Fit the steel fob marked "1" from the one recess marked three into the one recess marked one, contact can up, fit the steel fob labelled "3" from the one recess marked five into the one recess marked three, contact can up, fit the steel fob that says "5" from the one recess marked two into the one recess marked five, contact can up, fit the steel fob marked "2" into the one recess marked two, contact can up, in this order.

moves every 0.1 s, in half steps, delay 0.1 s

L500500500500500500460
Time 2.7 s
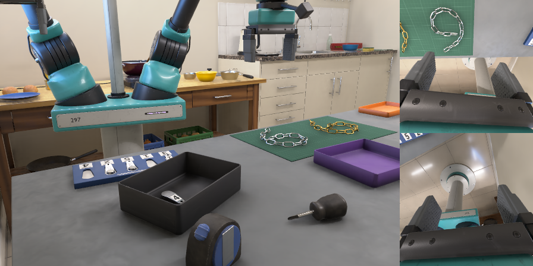C516 R405490426500600500405500469094 L543508445500600500405500469094

L493504496500500500460
L479508489500498500460
L457516478500498500460
L433524465500498500460
L417530457500496500465
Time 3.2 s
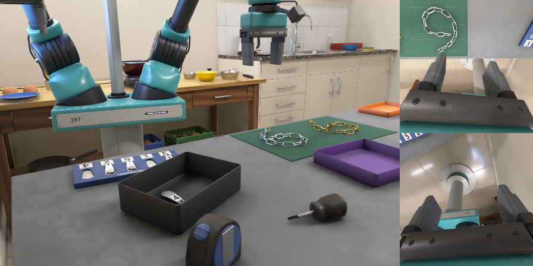C516 R405490426500600500405500469094 L536511442500600500405500468058

L408532453500494500500
L408534453
L406534454498496500500
L408536453498494500500
L408538453500494500500
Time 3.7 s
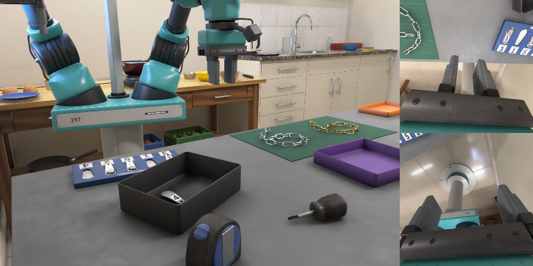C516 R405490426500600500405500469094 L511520429500600500407500464027

L412546454500496500500
L417556457
L426566461
L436574469
L452564475
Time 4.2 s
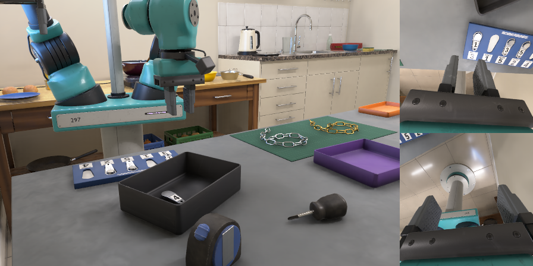C516 R405490426500600500405500469094 L489535418501600500408501461027

L469544485
L483522492
L495508497
hold
L500500500
hold
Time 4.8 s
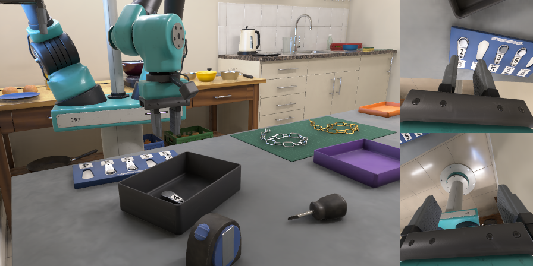C516 R405490426500600500405500469094 L483543415500600500408500461027

L502506500
L503514497
L507528494
L512544491500498500500
L514552490
L513548493
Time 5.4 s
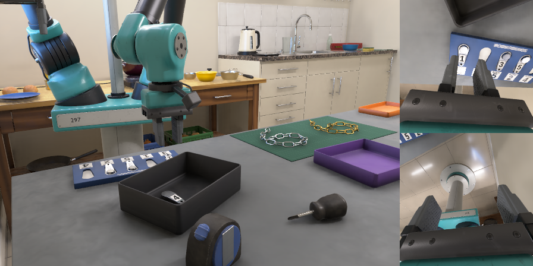C516 R405490426500600500405500469094 L484548414500600500408500461027

L509538496
L503524497
L500514500
L500508500
L502504500
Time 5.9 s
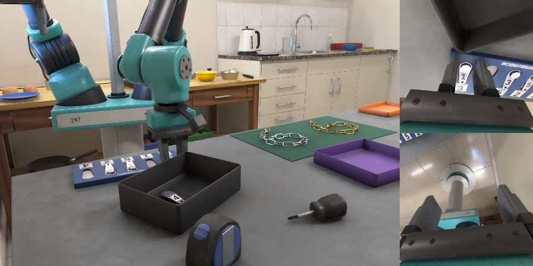C516 R405490426500600500405500469094 L486558412500600500408500461027

hold
L500500500500500500472
hold
hold
hold
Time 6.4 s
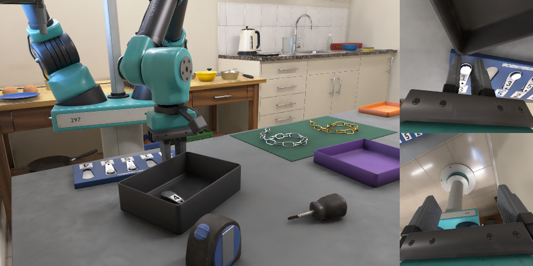C516 R405490426500600500405500469094 L487559412500600500408500461015

hold
hold
L500492500
L498482500
L488476495
L477478489
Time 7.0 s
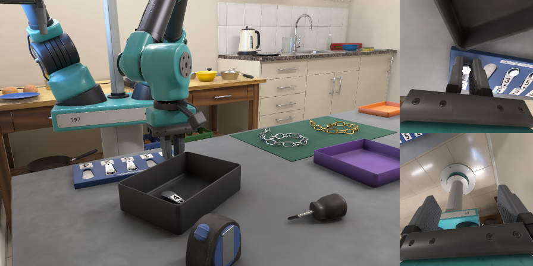C516 R405490426500600500405500469094 L486557412500600500408500461014

L461486483
L451498479
L463510485
L482514492
hold
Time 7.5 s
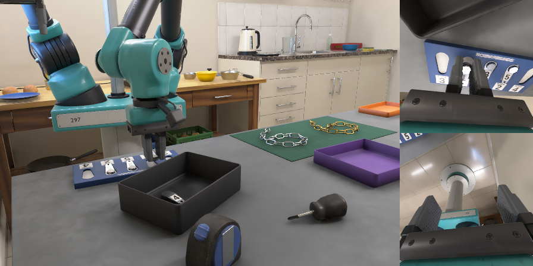C516 R405490426500600500405500469094 L477555408500600500408500461014

hold
L502500500
hold
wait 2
L500504500
L500508500
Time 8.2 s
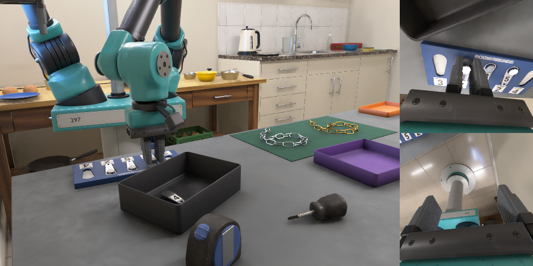C516 R405490426500600500405500469094 L477556408500600500408500461014

L500510500
L500510500
L500508500
L500506500
hold
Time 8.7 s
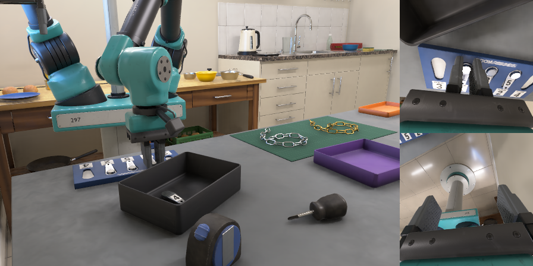C516 R405490426500600500405500469094 L477558408500600500408500461014

hold
hold
L500500500500500500510
L500500500500500500507
hold
hold
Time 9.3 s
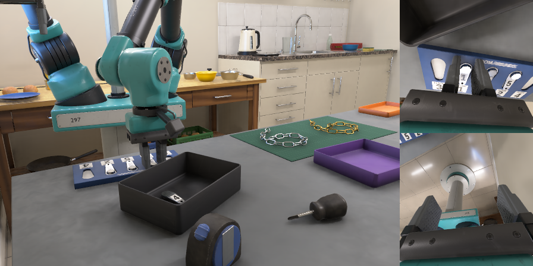C516 R405490426500600500405500469094 L477559408500600500408500461021

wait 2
L498486500500500500507
L493474498
L473476490
L453486485
L452494483
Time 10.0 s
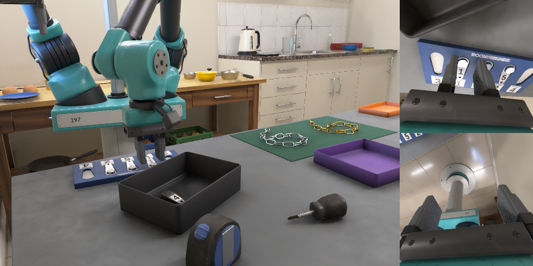C516 R405490426500600500405500469094 L474555407500600500408500460028

L464500487
L480502495
L494500500
hold
hold
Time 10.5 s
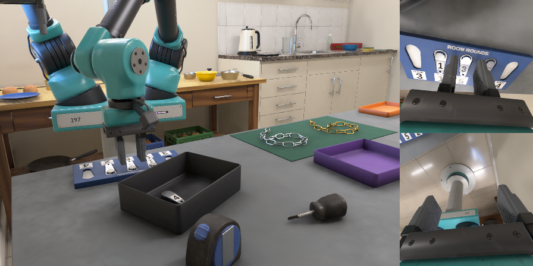C516 R405490426500600500405500469094 L466554405500600500408500461028

L501508498
L502518493
L503522495
L501518498
L500510500
L500506500
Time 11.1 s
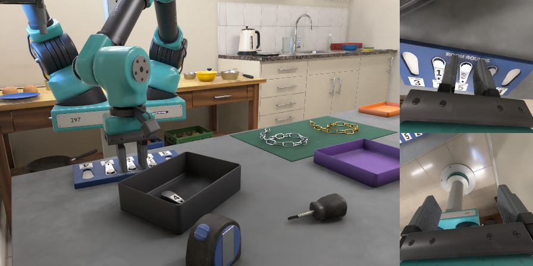C516 R405490426500600500405500469094 L467558404500600500408500461028

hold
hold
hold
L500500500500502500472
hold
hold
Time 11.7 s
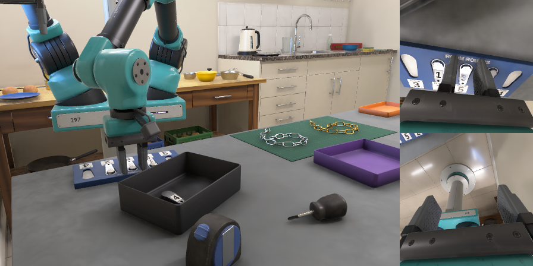C516 R405490426500600500405500469094 L467559404500600500408500461024

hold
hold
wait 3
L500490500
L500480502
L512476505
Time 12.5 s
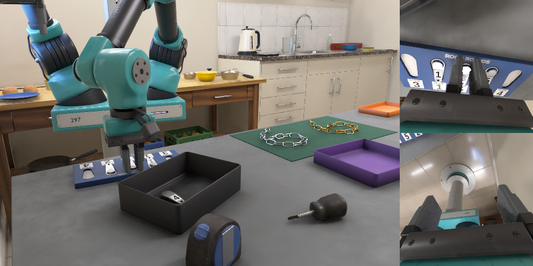C516 R405491426500600500405500469094 L467558404500600500408500461014

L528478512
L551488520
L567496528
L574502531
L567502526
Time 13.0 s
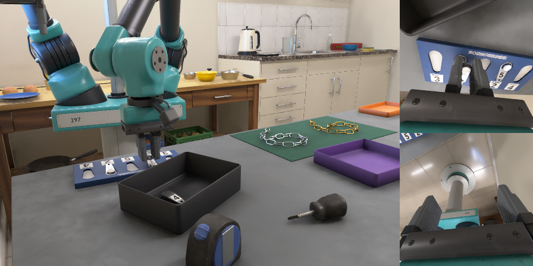C516 R405491425500600500405500469094 L477554408500600500408500461014

L544508520
L521514509
hold
hold
L500500500
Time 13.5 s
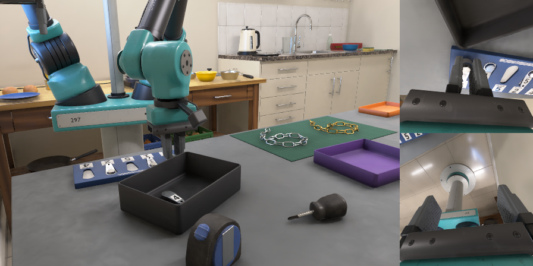C516 R405490426500600500405500469094 L487556412500600500408500461014

hold
L500502500
L500506500500502500500
L500508500
L500510500
L500510500
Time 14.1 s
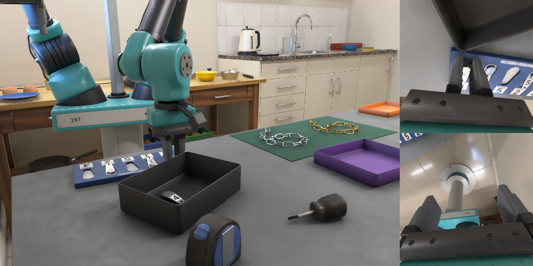C516 R405490426500600500405500469094 L487557412500600500407500462014

L502508500
L500504500
L500504500
hold
hold
L500502502
L500500502500498500500
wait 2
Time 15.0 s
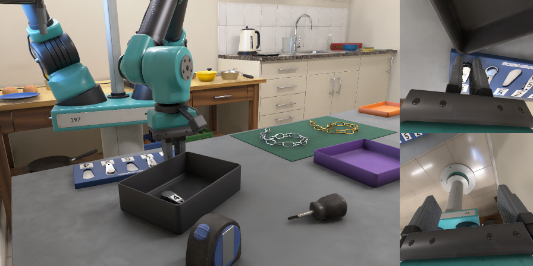C516 R405490426500600500405500469094 L487558412500600500408500462014

hold
hold
L500504500
L500508500
L500508500
hold
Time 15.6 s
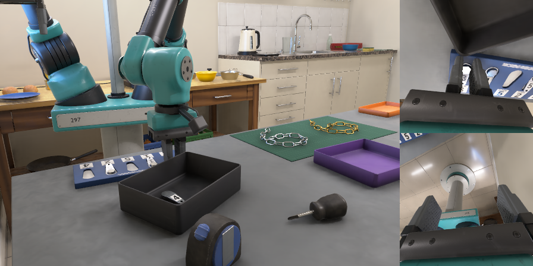C516 R405490426500600500405500469094 L487559412500600500408500461014

L500504500
L500500500
hold
hold
L500500500500500500510
L500500500500500500507
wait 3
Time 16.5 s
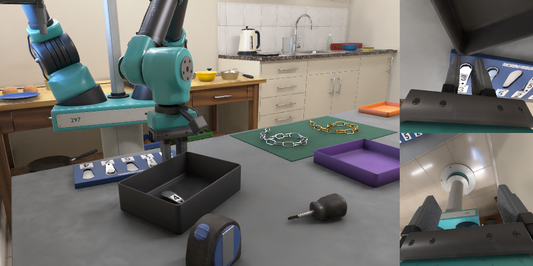C516 R405490426500600500405500469094 L487559412500600500408500461021

hold
L500486500500500500507
L495474497
L475474490
L450484482
L422492470
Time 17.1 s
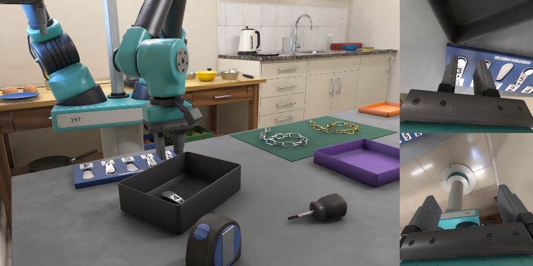C516 R405490426500600500405500469094 L483554411500600500408500461028

L408500463
L404502462
L413502466
L436500475
L459500486
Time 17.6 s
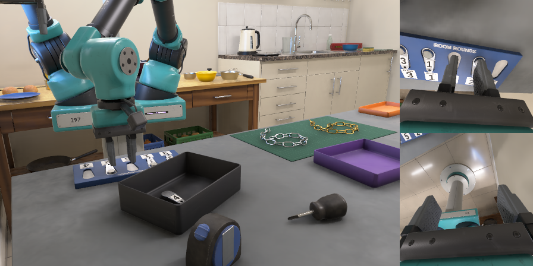C516 R405490426500600500405500469094 L460554402500600500408501461028

L482500492
hold
L500500500
hold
L500502500
L501510498
L503520495
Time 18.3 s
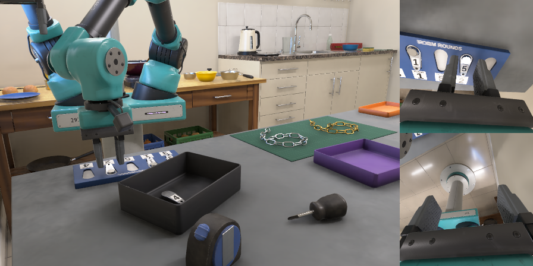C516 R405490426500600500405500469094 L456554400500600500408500461028

L503520495
L501516498
L500512498
L500508500
hold
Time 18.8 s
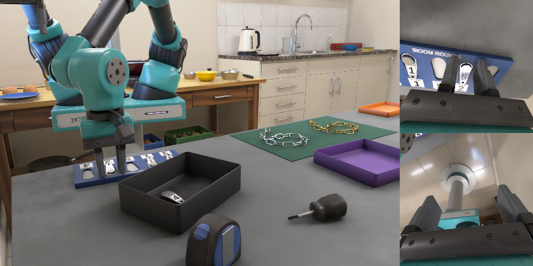C516 R405490426500600500405500469094 L457559399500600500408500461028

hold
L500500500500498500472
hold
hold
hold
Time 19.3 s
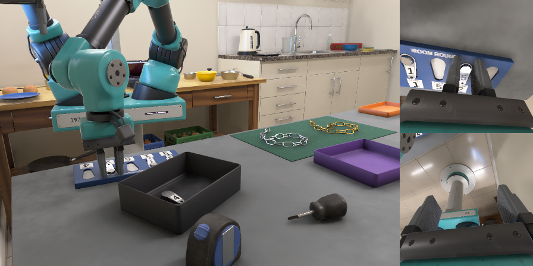C516 R405490426500600500405500469094 L457559399500600500408500461016

hold
hold
L500490500
L502482501
L512476505
L523478511
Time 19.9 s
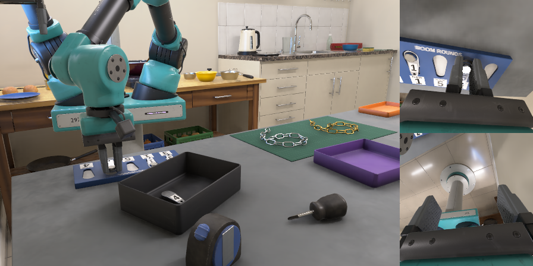C516 R405491426500600500405500469094 L457556400500600500408500461014

L539486517
L549498521
L537508515
L516514506
hold
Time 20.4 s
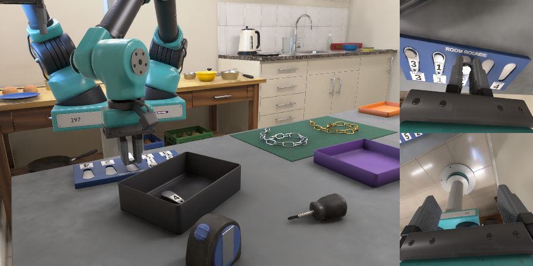C516 R405491426500600500405500469094 L466555404500600500408500461014

hold
L500500500
hold
L500502500
L500506500
L500508500
L500510500
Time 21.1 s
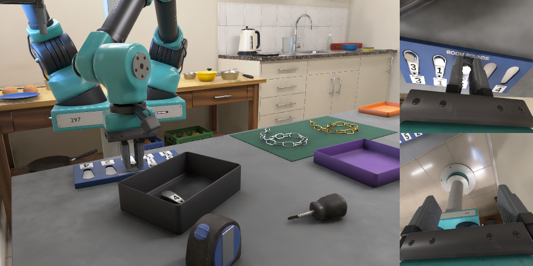C516 R405490426500600500405500469094 L467557404500600500408500461014

L500510500
L500508500
L500504500
L500502500
hold
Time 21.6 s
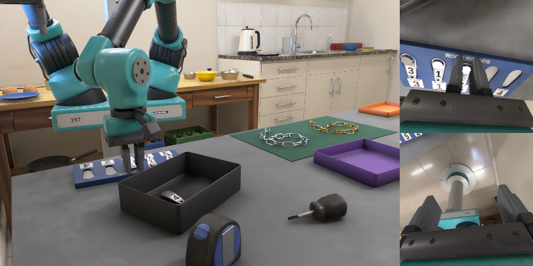C516 R405490426500600500405500469094 L467559404500600500408500461014

hold
L500500500498500500510
L500500500498500500507
L500500500500500500500
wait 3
L500486500
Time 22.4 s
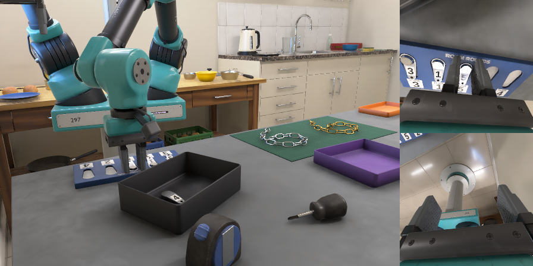C516 R405490426500600500405500469094 L467559404500600500408500461021

L500470500500500500537
L505448495
L513438486500498500500
L530452465498486499500
L548484445495472497500
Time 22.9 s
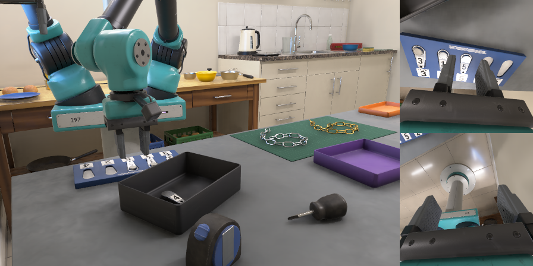C516 R405490426500600500405500469094 L468548402500600499408500460040

L562498428495466495500
L567500423494466493500
L571502420494466493500
L569500421493466496500
L562502428493468496500
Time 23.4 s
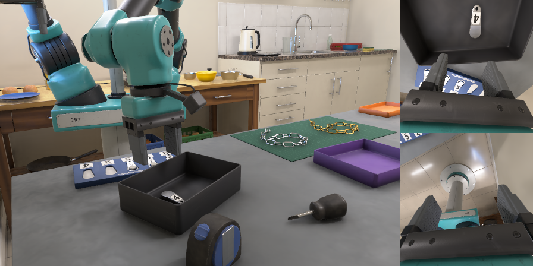C516 R405490426500600500405500469094 L484546384505600496424501435058

L554502437495472495500
L543502450495478495500
L530500465495484497500
L517500479498492499500
L508502492
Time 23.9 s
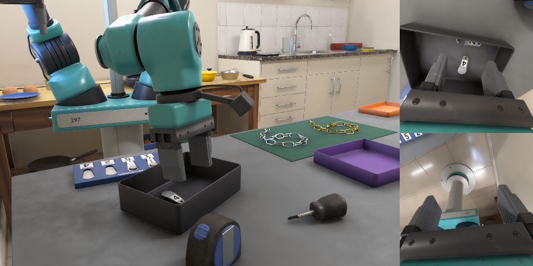C516 R405490426500600500405500469094 L497546368510599493442500419058

L501500498
hold
hold
L500504500
L500512498500502498500
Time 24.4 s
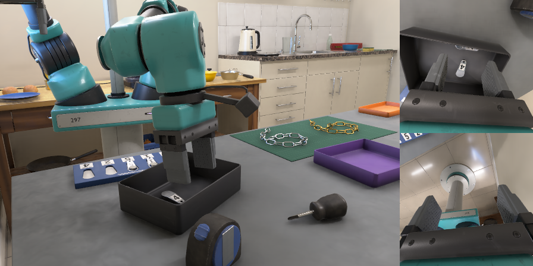C516 R405490426500600500405500469094 L498546367510599493442500418058

L500526498500504498500
L500540498
L502544500
L500544500
L500534500
